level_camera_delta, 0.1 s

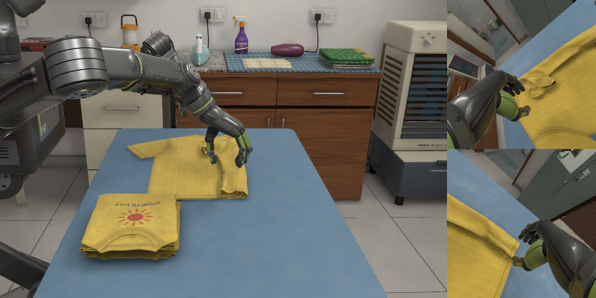R 14 426 996, -2 100 0, 100 2 6, 43, tips 15 18 125, 21 76 125, 4 76 125, -12 76 122, -28 78 109. L -82 408 1291, -1 100 0, -100 -1 -5, 36, tips 15 -21 124, 21 -72 126, 4 -73 126, -12 -73 122, -28 -75 109. Base. Camera 517, 1 37 93, 100 -2 0

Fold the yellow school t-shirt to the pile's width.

R501501500500500500501t500500500m500500500r500500500l500500500 L501501500500500500501t500500500m500500500r500500500l500500500 B474500500
